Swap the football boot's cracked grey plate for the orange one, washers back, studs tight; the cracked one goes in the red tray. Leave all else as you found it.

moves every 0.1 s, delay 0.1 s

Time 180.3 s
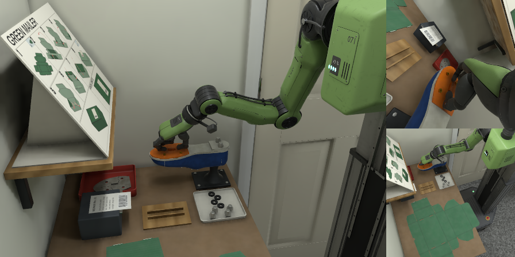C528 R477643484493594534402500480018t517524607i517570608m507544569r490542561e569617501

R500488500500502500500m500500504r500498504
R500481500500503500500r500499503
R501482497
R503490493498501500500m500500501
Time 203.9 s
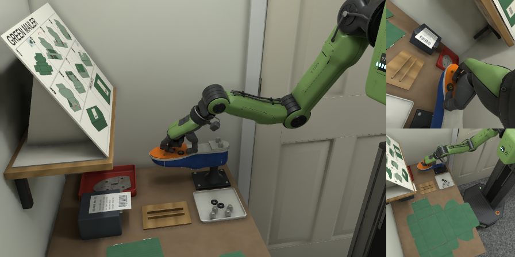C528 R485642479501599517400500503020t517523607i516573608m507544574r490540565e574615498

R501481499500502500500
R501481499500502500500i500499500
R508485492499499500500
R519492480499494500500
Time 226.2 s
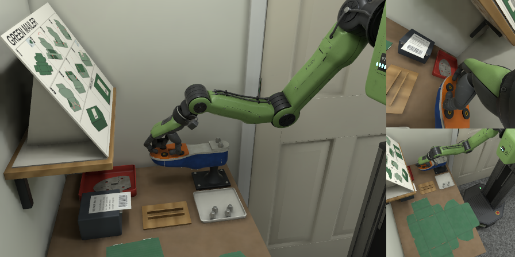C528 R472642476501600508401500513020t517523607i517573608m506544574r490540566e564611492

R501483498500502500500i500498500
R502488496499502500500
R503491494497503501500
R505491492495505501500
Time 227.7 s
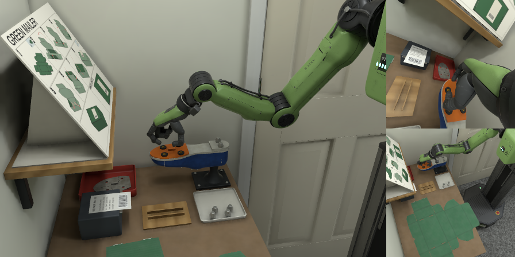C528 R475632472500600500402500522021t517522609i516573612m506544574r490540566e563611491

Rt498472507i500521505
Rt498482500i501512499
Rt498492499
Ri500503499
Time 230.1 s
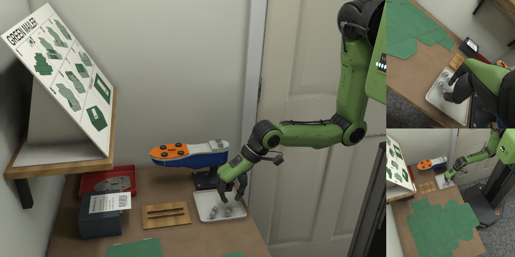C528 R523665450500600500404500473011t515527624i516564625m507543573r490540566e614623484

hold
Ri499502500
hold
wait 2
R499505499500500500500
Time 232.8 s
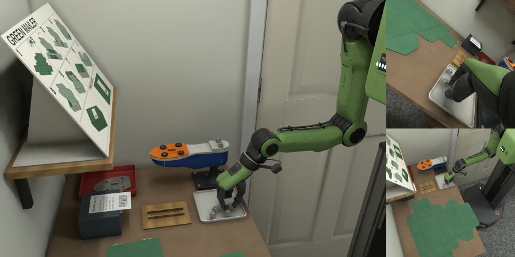C528 R523670449500600500404500473004t515533624i516560625m506544569r490540561e614623483

R500483500
R497475501500501500500m500500497r500501498
R492465502500503500500
R484458505500505500500m500500497
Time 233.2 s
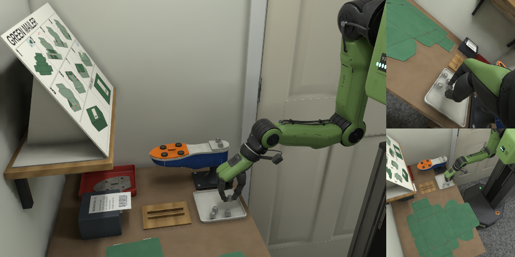C528 R522661450500600500403500474004t515533624i516560625m507544565r490541557e613623483

R475458508500507500500m500501498r499501499
R469461510500509499500
R467462511500510499500
R466464513500511500500
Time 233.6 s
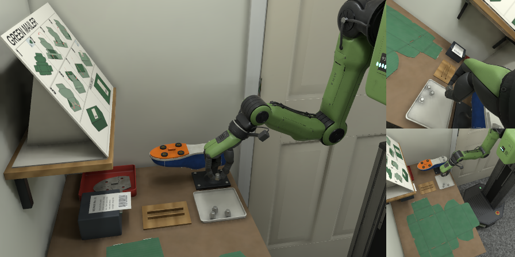C528 R511644453500600500401500485004t515533624i516560625m507545563r489542556e600623485

R464468516500512500500
R461476520501513500500
R459486525501514500500
R457493528500515500500
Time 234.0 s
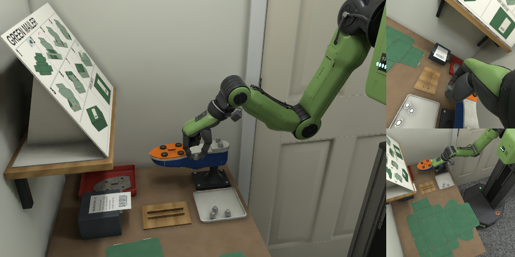C528 R495631460501600500400501504004t515533624i516560625m507545563r489542556e580619487

R457496529500514500500
R461497527500512501500
R467498524500510501500
R476501518500507501500
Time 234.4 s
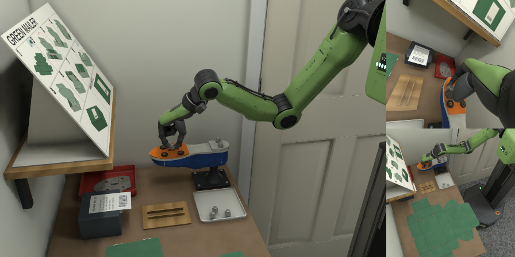C528 R477630471501600500403501523004t515533624i516560625m507545563r489542556e565612491

R486504512
R494505506
hold
R500500500500500500500
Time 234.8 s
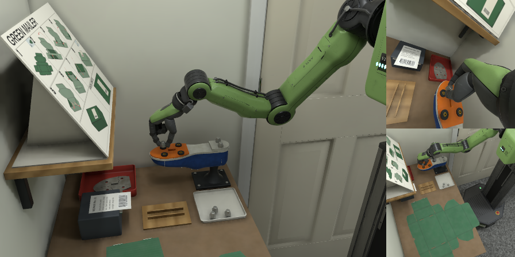C528 R472632476500600500404500528004t515533624i516560625m507545563r489542556e561609492

hold
hold
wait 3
R502506500502495506500
R504511501503491510500
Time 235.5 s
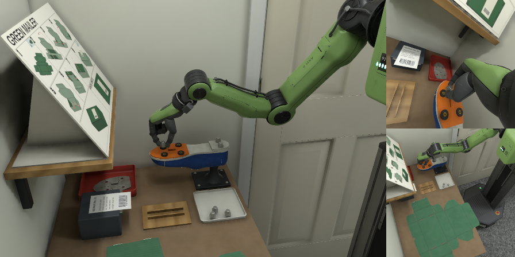C528 R471632475499600500404499527004t515533624i516560625m507545563r489542556e561609492

R505512501502493508500
R502509500
R499506499500499501500
R499505499
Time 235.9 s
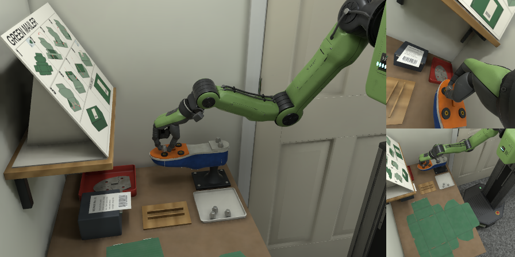C528 R472636476490599502402490519004t515533624i516560625m507545563r489542556e568612496

R500504499
R501503500
R501503500
R500503500500499500500
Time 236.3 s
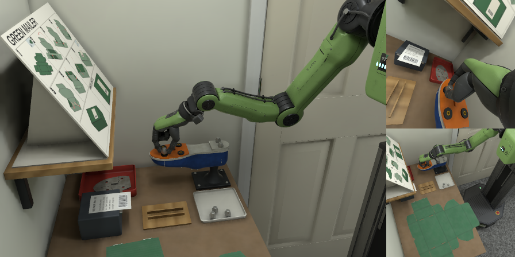C528 R472638476490599502402490518004t515533624i516560625m507545563r489542556e568612496

hold
R500500500500500500500
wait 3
Rt501505499i501495499
Rt500499500i500499500
Rt500498500i500501500
Rt500497500i500503500
hold
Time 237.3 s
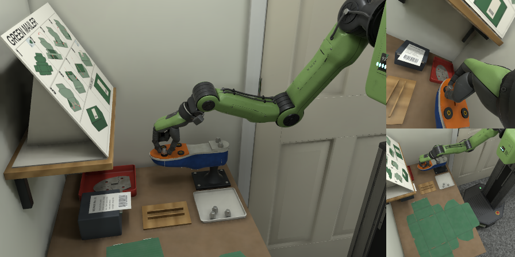C528 R472638476490599502402490518007t515531624i516562625m507545563r489542556e568612496

hold
R498498496499502497500t500499500m500501503r500499504
R495496489496505492500t500499500i499501500m500500505r501498506
R499495485496506492500m500497506r501498506
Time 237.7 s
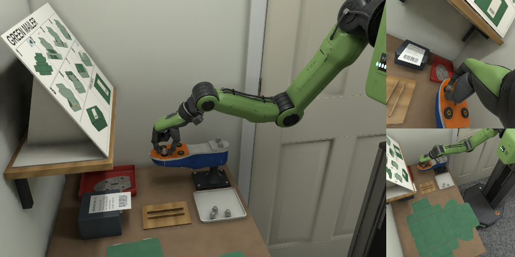C528 R472638475492600501402491519010t515530624i516564625m507545564r489542557e567612495

R511497488497503495500t500499501m500499506r500499505
R516499503500501498500i500501500m500501504r500500504
R511500522504503499500m499501504
R495500528505504499500
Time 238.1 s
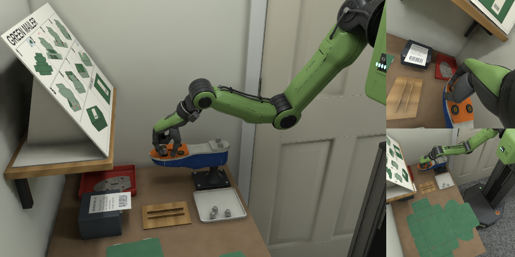C528 R475637472500600498403500525011t515528625i515566625m507544571r490540565e566612492

R480502526m500499502
R476502507500500499500i499496499
R485499482497497501500m500500501
R503499470496496502500i500499500
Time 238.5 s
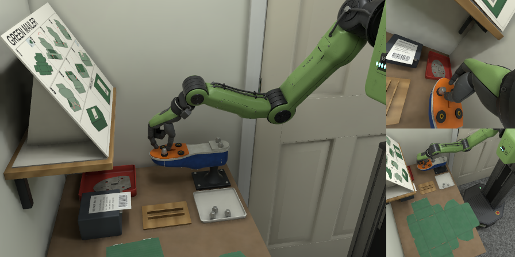C528 R469637480501600502404500528012t513527625i515566625m506543574r490540566e561609494

R521498475496497502500t511503500
R524500496499500500500t511506499
R515501520503503499500t503501499
R497500529504504499500t499499500
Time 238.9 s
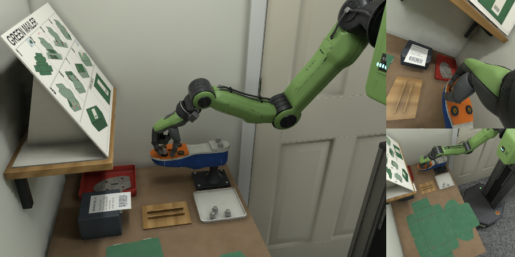C528 R475637472499600498403500524011t516528624i515566625m506544574r490540566e565612492

R480502526504503498500
R476502505500501499500
R485499481497498501500
R503499471496496502500
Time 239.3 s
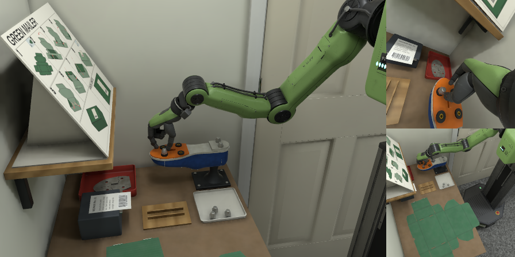C528 R469637480501600502404500528013t513526624i515566625m506544574r490540566e560609493

R521500476496497502500t511504501
R525502496500500500500t509506500
R515501520503503499500t502502500
R496499528504504499500t499500500
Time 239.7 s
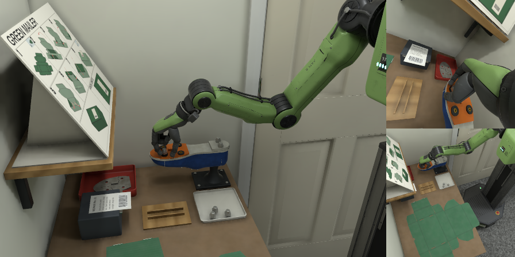C528 R475637472499600498403500524012t516528625i515566625m506544574r490540566e565612492

R481502525504503498500
R476502506500500499500
R484499482497498501500
R503499470496497502500
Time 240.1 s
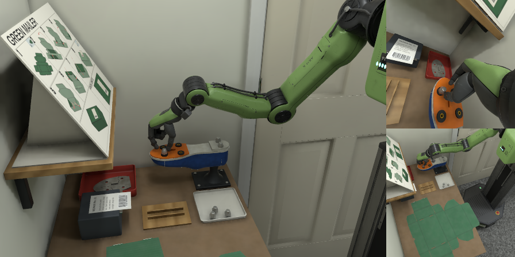C528 R469637480501600502404500527013t514527625i515566625m506544574r490540566e561609494

R521499476496497502500t510505500
R524500496500500500500t509506499
R515500520503503499500t502502500
R497500528504504499500t499500500
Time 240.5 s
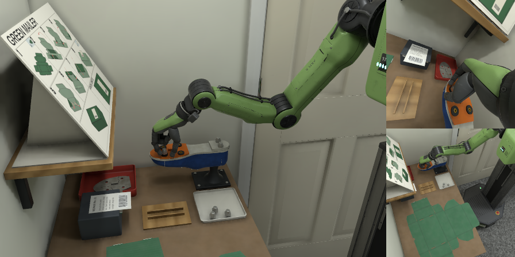C528 R475637472499600498403500524012t516528624i515566625m506544574r490540566e565612492

R481503525504503498500
R476502505500500499500
R484499481497498501500
R503499470496496502500
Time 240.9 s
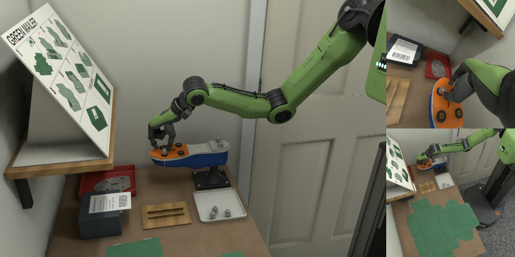C528 R469637480501600502404500527013t513527624i515566625m506544574r490540566e561609494

R521498476496497502500t511504500
R524500496500500500500t510506500
R515501520503503499500t502502500
R497500528504504498500
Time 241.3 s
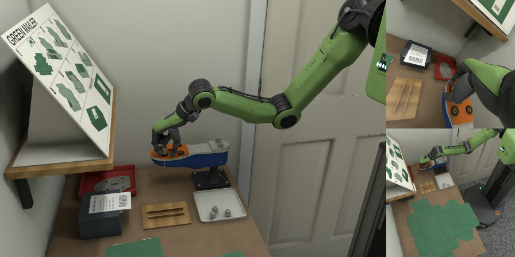C528 R475637472499600498403500524012t516528624i515566625m506544574r490540566e565612492

R481503525504503497500t499499500
R476502505500501499500t499499500
R484499481496498501500
R503499470496496502500
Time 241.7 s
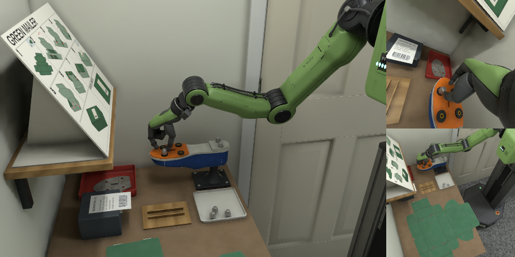C528 R469638480501600502404501528013t514526625i515566625m506544574r490540566e561609493

R521499476496497502500t510505500
R525500497500500501500t509507500
R515500520503503499500t502502500
R497500528504504498500
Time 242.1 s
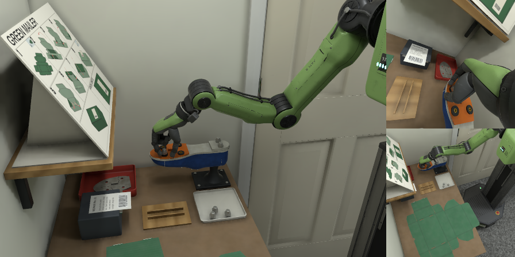C528 R475637472499600498403500524012t516528624i515566625m506544574r490540566e566612492

R480503525504503498500t498499500
R476502505500500500500i499496499
R485499481497498501500i500499500
R503499471496497501500
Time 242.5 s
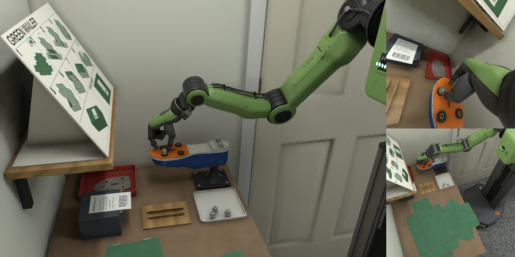C528 R469638480501600502404500527013t513527625i515566625m506544574r490540566e561609494

R521499476496497502500t511504500
R524500496500500501500t509506500
R515500520503503499500t502502500
R497500528504504498500t499500500
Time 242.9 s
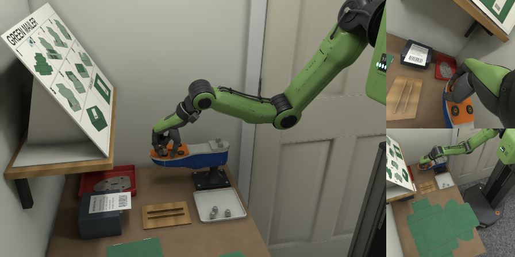C528 R475637472499600498403499524012t516528624i515566626m506544574r490540566e566612492

R481503525504503497500
R476502505500500499500i499496499
R484499481497498501500i500499500
R503499471495496502500
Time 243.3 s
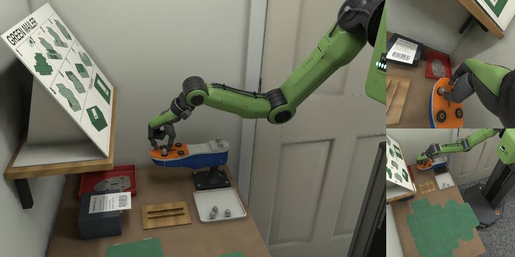C528 R469638480501600502404500527013t513527624i515566626m506544574r490540566e561609493

R521499476t511504500
R524500496500500500500t509506500
R515501519503503499500t502502500
R497500528504504499500t499500500
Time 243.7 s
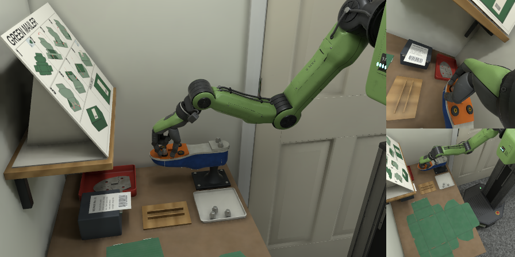C528 R475637472500600498403500524012t516528624i516566626m506544574r490540566e565612492

R481503526504503498500i498497499
R476502506500500499500i499496499
R484499481497498501500i499499499
R503499470495496502500
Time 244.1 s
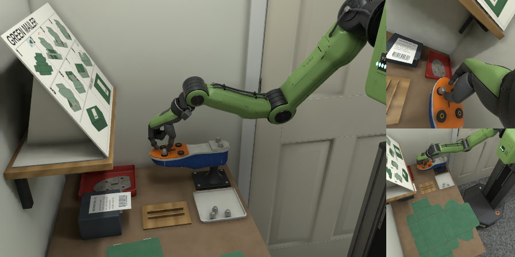C528 R469638480501600502404500527013t514527624i515566626m506544574r490540566e561609494

R521499475t511505500
R525500496500500500500t509507500
R515500520503503499500t502502500
R497500529504504499500t499500500
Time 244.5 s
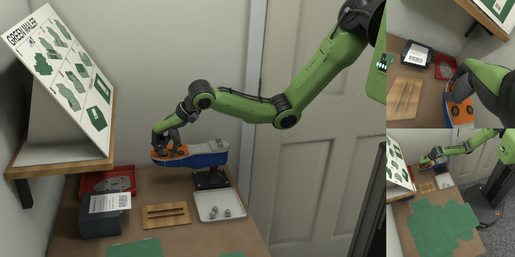C528 R475638472499600498403500524011t516528624i515565625m506544574r490540566e566612492

R481502526504503498500i499498500
R478502507500501499500i500497500
R488499484497498500500i500499500
R498499476497497501500
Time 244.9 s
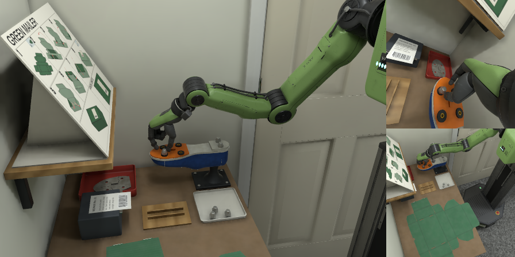C528 R470638480501600502404500528012t514527624i515566625m506544574r490540566e561609494

R500498484t508503500
R498499494499499501500t509506500
Rt503503500
R500501501t500501500
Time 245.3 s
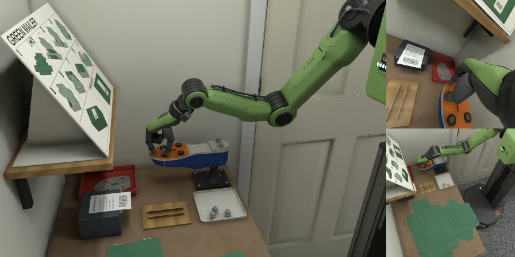C528 R469638473500600499403500524012t516528624i515566625m506544574r490540566e561609490

R509500498t499499500
R521499492499499500500t499499500
R523500499500500500500t499499500
R513500518503503499500t499500500
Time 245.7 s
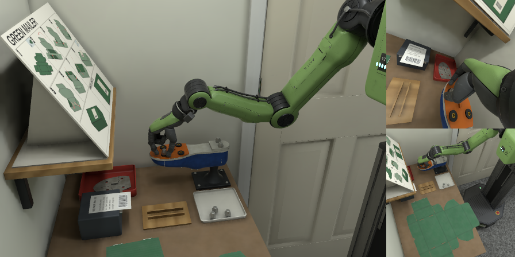C528 R473638472500600498403500524012t516528624i515566625m506544574r490540566e564611491

R496501527504504499500
R480503525504503498500
R476502506500501499500i499495499
R484499481497498501500i500499500
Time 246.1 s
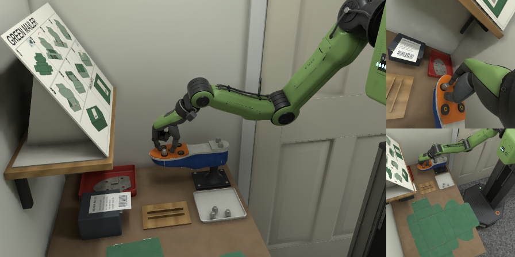C528 R472638480500600502404500527012t515528624i515567625m506544574r490540566e563610495

R503499470496496502500
R521499476496497502500t511504500
R524500497500500500500t510506500
R515501520503503499500t502502500
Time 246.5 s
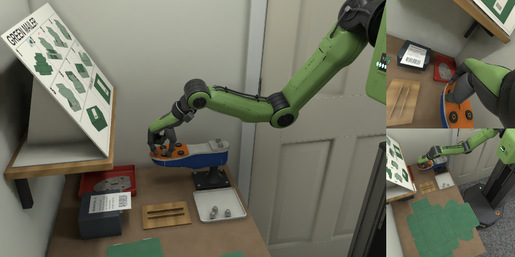C528 R472638471499600498403500524013t514527624i515566625m506544574r490540566e564611491

R497500528504504499500t499500500
R481503525504503497500
R476502506500501499500i499496499
R484499481497498501500i499499500
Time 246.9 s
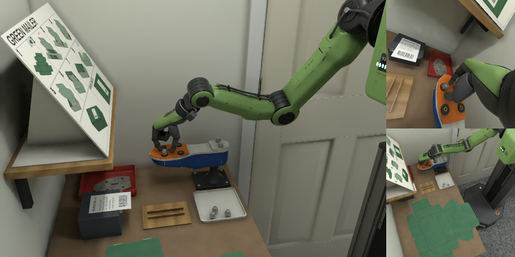C528 R472638480501600502404500527012t516528624i516567626m506544574r490540566e563610495

R503499471496496502500
R521498476496497502500t510505500
R524500497500500500500t508506500
R515501520503503499500t501502500
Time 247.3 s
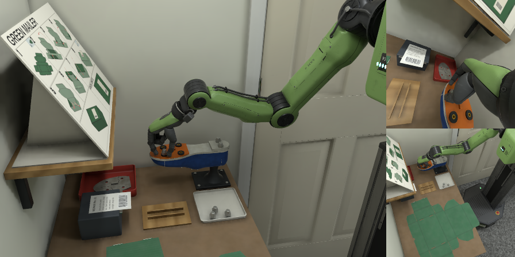C528 R472638471499600498403500524013t514527624i515566626m506544574r490540566e564611491

R497500528504504499500t499500500
R481503525504503497500
R476502505500501499500i500496499
R484499481497498501500i500499500
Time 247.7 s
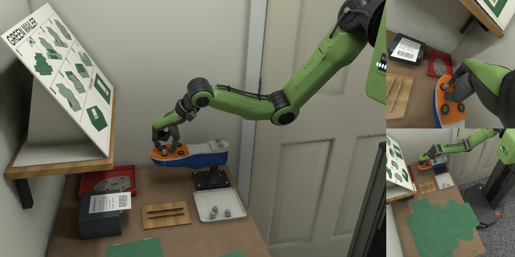C528 R472638480501600502404500527012t515528624i515567626m506544574r490540566e563610495

R503499471496496502500t502501500
R521498476496497502500t511504500
R524499496500500501500t509507500
R515500519503503499500t502502500
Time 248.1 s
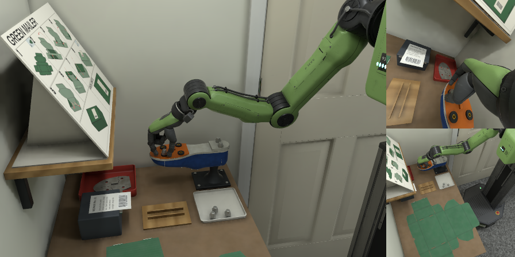C528 R472638472499600498403500524013t514526624i515566626m506544574r490540566e564611490

R497500528504504498500t499500500
R481502526504503498500i499497499
R476502506500501500500i499497499
R484499482497498501500
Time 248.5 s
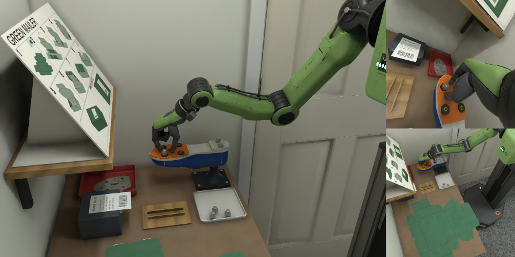C528 R472638479500600502404500527012t515528624i515567626m506544574r490540566e563610495

R502499470496496501500
R520498476496497502500t509507500
R525499497500500501500t507507500
R516501520503503499500t501502500
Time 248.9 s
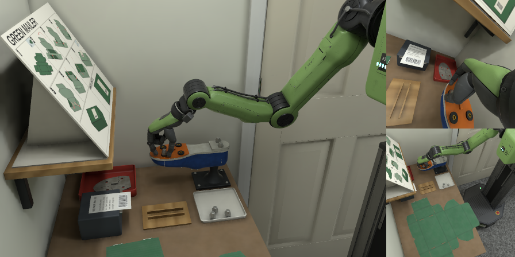C528 R472638471499600498403500524013t514527624i515566625m506544574r490540566e564611490

R497500528504504498500
R481504527504504497500t499499500i498499500
R476503507500501499500
R484499482497497501500
